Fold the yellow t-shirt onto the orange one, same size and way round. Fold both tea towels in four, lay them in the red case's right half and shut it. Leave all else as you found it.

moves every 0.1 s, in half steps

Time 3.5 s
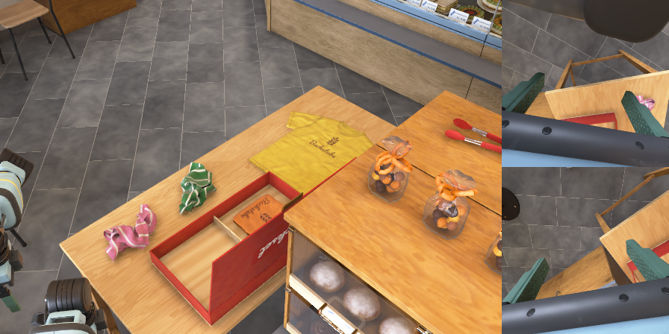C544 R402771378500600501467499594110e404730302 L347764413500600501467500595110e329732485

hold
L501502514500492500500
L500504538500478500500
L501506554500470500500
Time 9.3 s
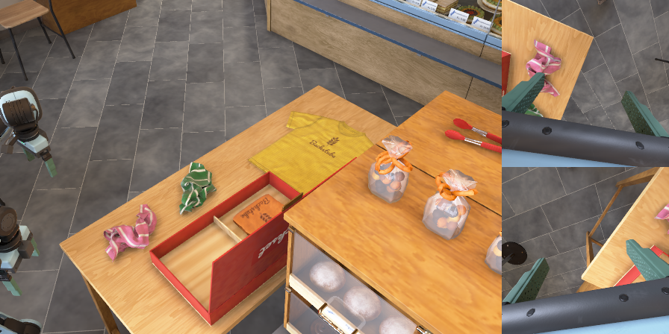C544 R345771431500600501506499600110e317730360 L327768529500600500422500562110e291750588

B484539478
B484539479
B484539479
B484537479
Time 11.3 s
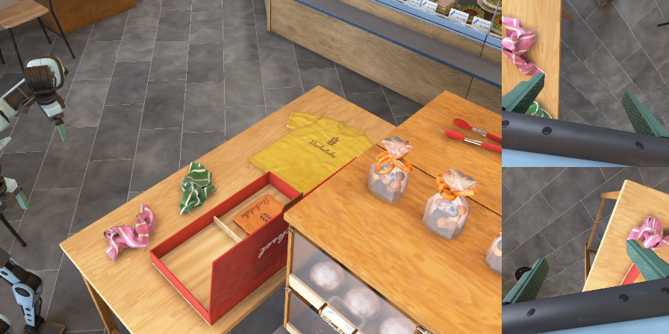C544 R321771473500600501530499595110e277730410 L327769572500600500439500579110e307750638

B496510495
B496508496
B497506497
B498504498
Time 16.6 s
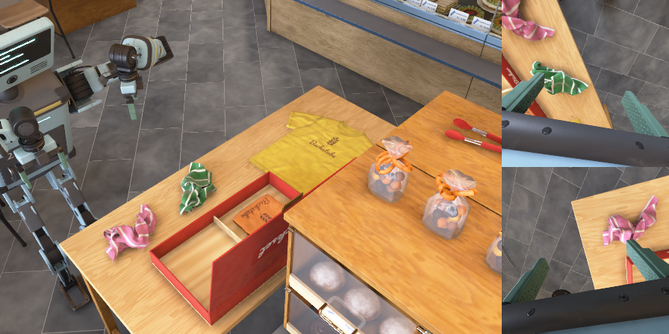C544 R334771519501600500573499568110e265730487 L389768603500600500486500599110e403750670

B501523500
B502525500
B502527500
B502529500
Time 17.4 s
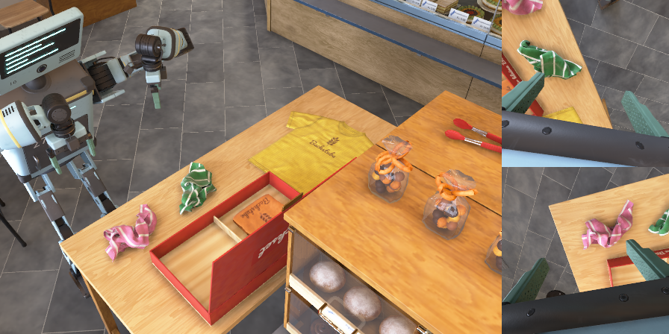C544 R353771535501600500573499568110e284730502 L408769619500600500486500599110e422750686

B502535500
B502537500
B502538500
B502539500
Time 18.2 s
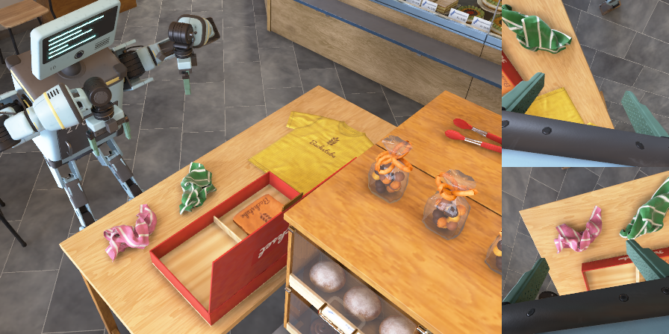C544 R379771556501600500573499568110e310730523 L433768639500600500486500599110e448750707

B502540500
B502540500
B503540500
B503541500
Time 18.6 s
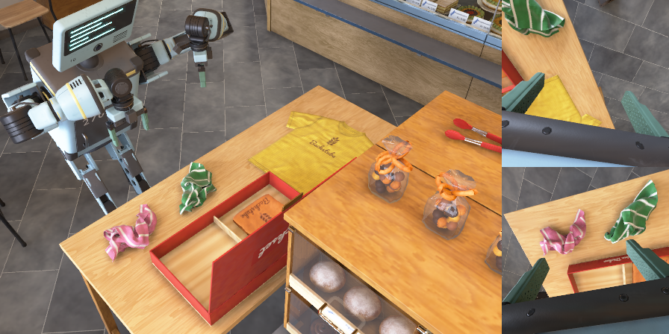C544 R392771567501600500573499568110e323730534 L447768651500600500486500599110e462750718

B503540500
B502540500
B502539500
B502539500
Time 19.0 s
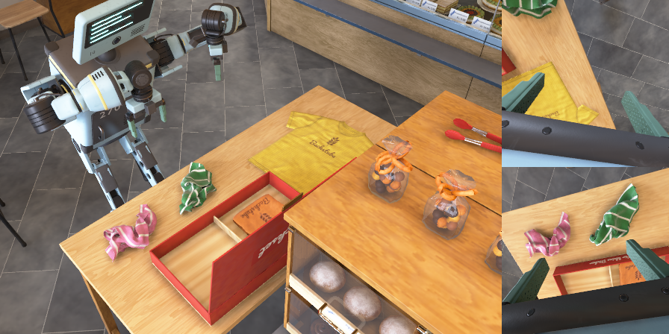C544 R406771578501600500573499568110e337730546 L460769662500600500486500599110e475750729

B503537500
B503536500
B502536500
B502534500
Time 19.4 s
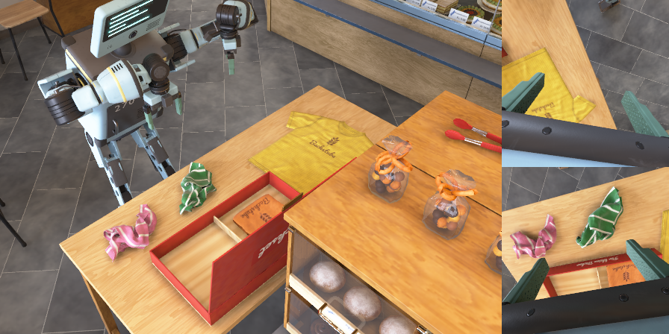C544 R418771588501600500573499568110e349730556 L473769672500600500486500599110e488750739

B502533500
B502532500
B502530500
B502528500
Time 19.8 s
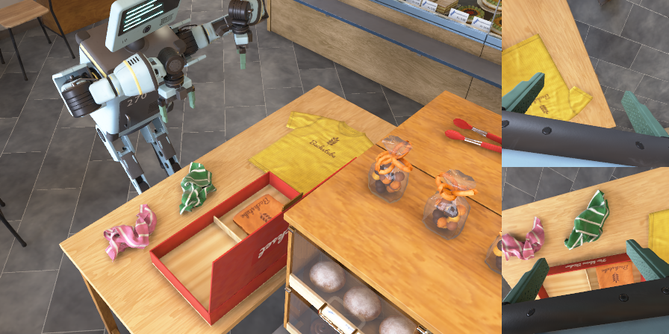C544 R428771596501600500573499568110e360730564 L483769680500600500486500599110e498750748

B501527500
B501525500
B501523500
B502522500
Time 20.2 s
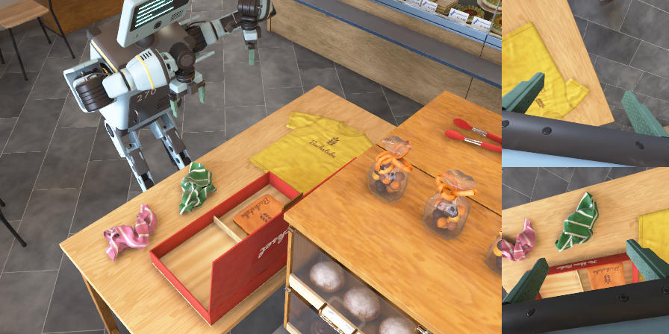C544 R438771604501600500573499568110e369730571 L492769688500600500486500599110e507750755

B502520500
B501517500
B501515500
B501513500
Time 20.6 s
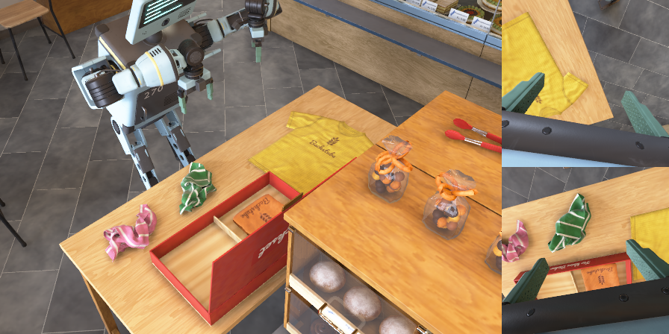C544 R444771609501600500573499568110e375730576 L498769693500600500486500599110e513750760

B500511500
B500509500
B501507500
B501505500
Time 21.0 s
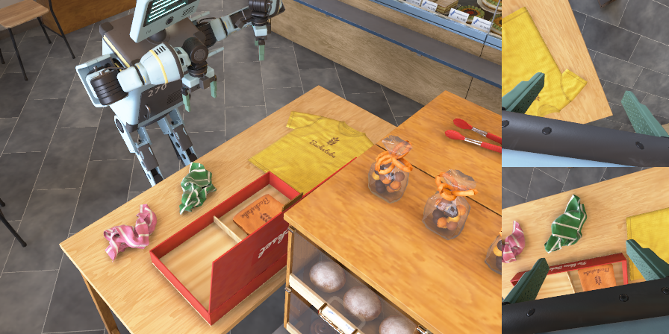C544 R447771612501600500573499568110e378730579 L501769695500600500486500599110e516750762

hold
hold
hold
hold
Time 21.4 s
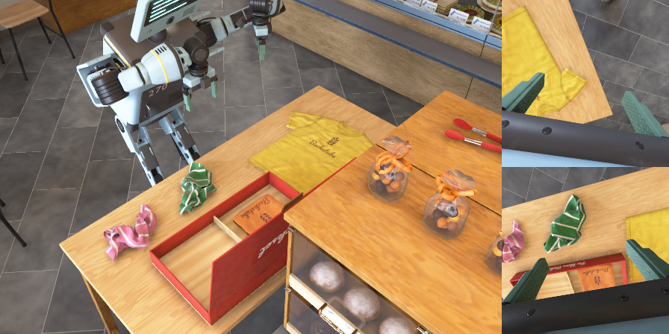C544 R447771612501600500573499568110e378730579 L502769695500600500486500599110e517750763

B501503500
B502506500
B503510500
B505514500
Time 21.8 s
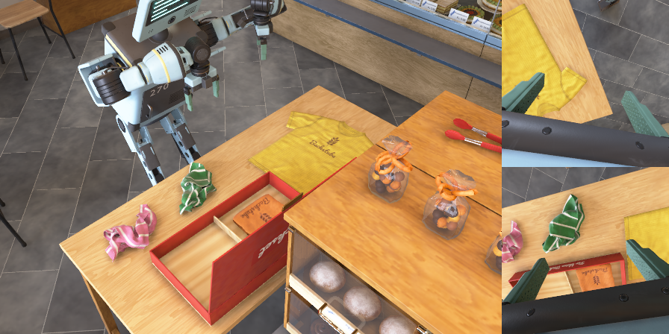C544 R449771613501600500573499568110e380730580 L504768696500600500486500599110e519750764

B506518500
B507521500
B508523500
B510526500
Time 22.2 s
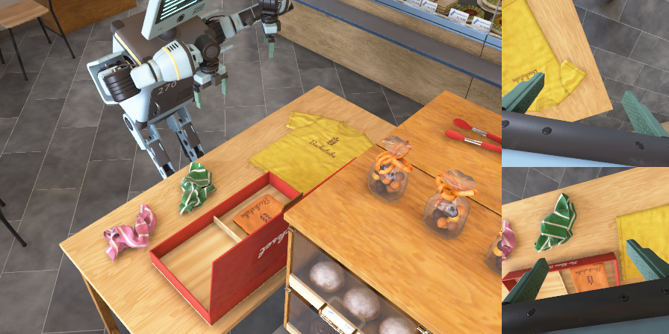C544 R458771617501600500573499568110e389730584 L512769700500600500486500599110e527750767

B511529500
B511532500
B511534500
B512535500
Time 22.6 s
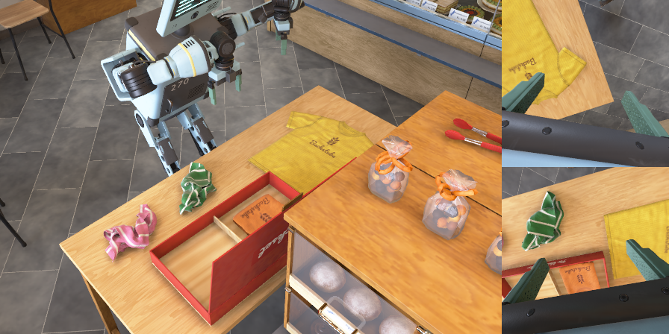C544 R469771621501600500573499568110e402730590 L524769705500600500486500599110e540750773

B513537500
B513538500
B513538500
B514539500
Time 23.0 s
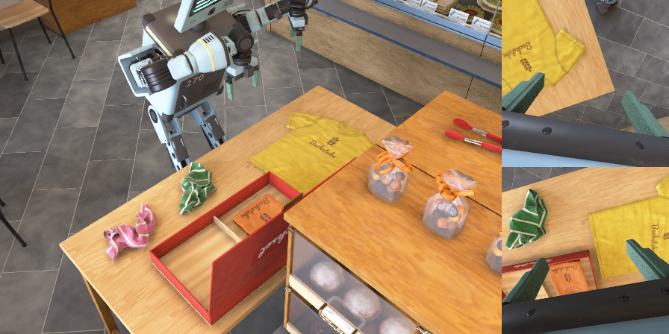C544 R487771629501600500573499568110e418730597 L542769713500600500486500599110e556750780

B514539500
B513538500
B513538500
B513536500
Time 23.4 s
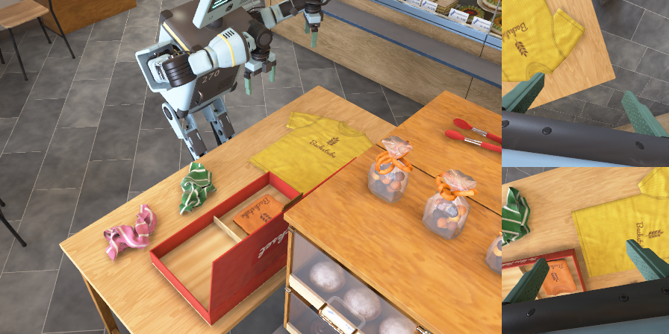C544 R501771635501600500573499568110e434730604 L556769719500600500486500599110e572750787

B512535500
B512533500
B511531499
B510529500
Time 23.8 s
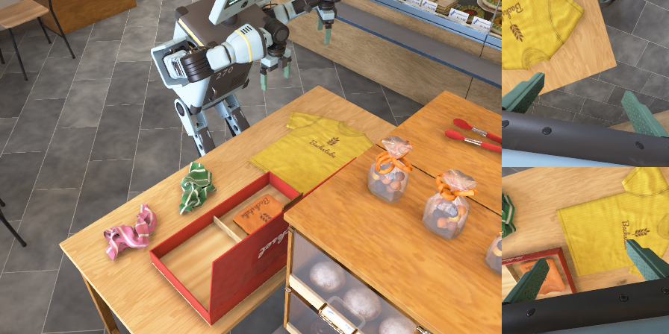C544 R517771642501600500573499568110e448730610 L572769726500600500486500599110e587750793

B509526500
B508523500
B507520500
B506517500
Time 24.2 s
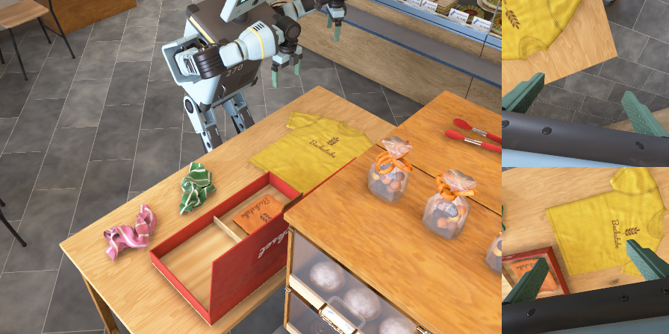C544 R527771647501600500573499568110e458730614 L582769730500600500486500599110e597750797

B505513500
B503509500
B502506500
hold
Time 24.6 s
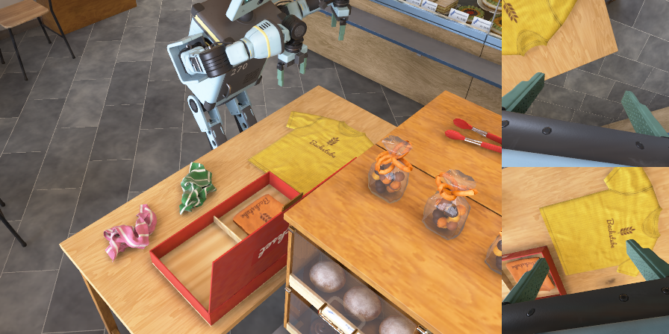C544 R532771649501600500573499568110e463730616 L586769732500600500486500599110e601750799

hold
hold
R494510494500508500497 L498510492500514500497
R491518489500518500500 L499520484500528500494
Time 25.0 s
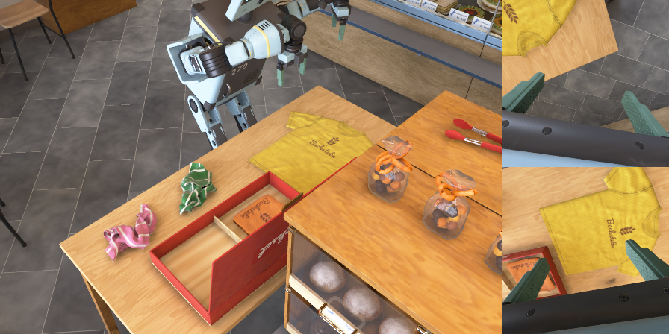C544 R531771648501600500575499567107e462730616 L586769732500600500490500600107e601751799

R487522485500522500497 L499524480500534500500
R487522483500520500494 L499522480500534500497
R487524485500520500500 L499522482500534500500
R489522487500522500497 L499522482500532500497
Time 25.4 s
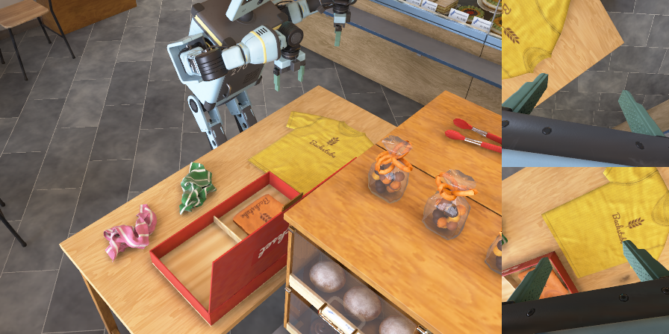C544 R529776645501600500584499554101e459732613 L586774727500600501516499599101e603752796

R489522487500522500500 L499522482498532500500
R487522485500520500497 L499522480498534500497
R487522485500520500500 L497522480500534500500
R487522485500520500497 L497524480500534500497
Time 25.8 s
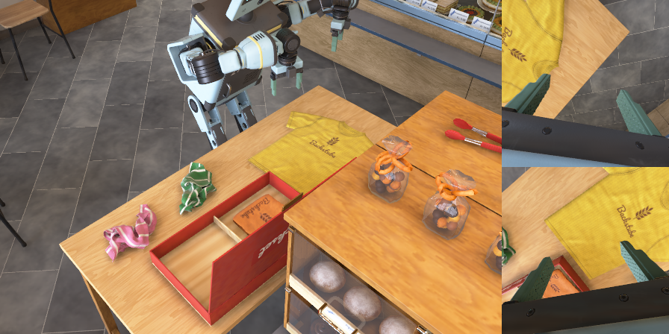C544 R526781642501600500592499540095e455734611 L586779723500600500540500592095e604753793

R489522485500520500500 L499524482500534500500
R489522487500520500497e482500495 L499522482500532500497
R489520485500522500500 L499522482500532500500
R487520485500522500497 L499522482500534500497
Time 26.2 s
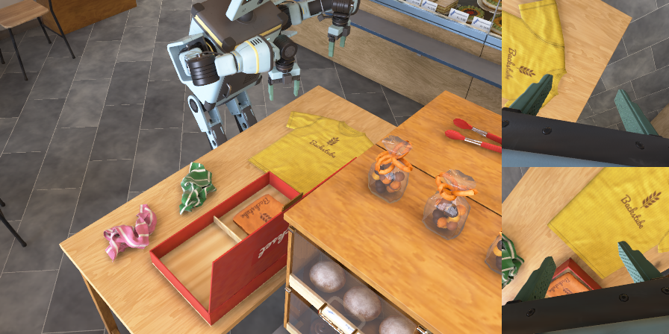C544 R524785639501600500596499527089e452735610 L586784719500600500559500581089e605755790

R487522485500520500500 L499524482500534500500e503502488
R487522485500520502497 L499522480500532500497
R489522487500520502500 L499522480498532500500
R489522487500520500497 L499522482498534500497
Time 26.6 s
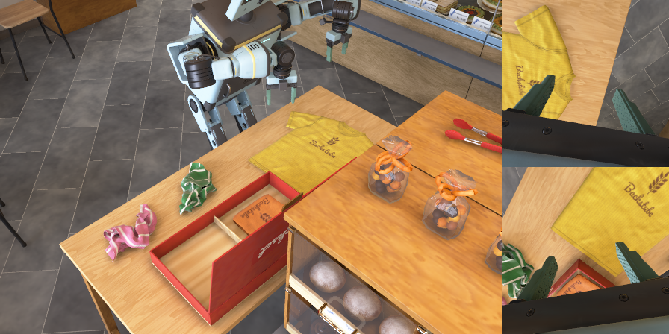C544 R521790636500600500600500510083e449737608 L585789715500600500579500561083e606756787

R487522485500522500500 L499522482500534500500
R487522485500522500497 L499522480500534500497
R489522485500520500500 L499524480500532500500
R489522487500520500497 L499524482500532500497
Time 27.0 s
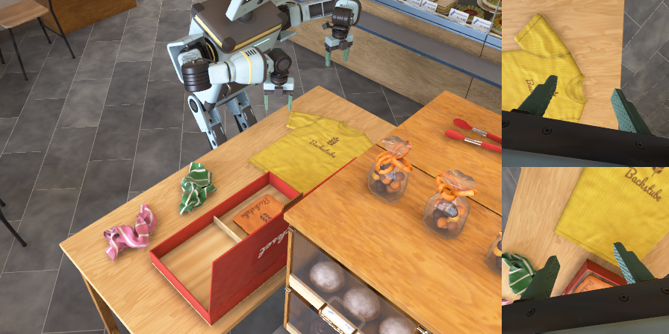C544 R518795633500600500600500494077e445739607 L585794711500600500592500539077e607758783

R489522487500520500500 L499522482500534500500
R487522485500520500497 L499522482498534500497
R487522485500520500500 L497522480498532500500
R487522487500520500497 L499522480500532498497e503502484
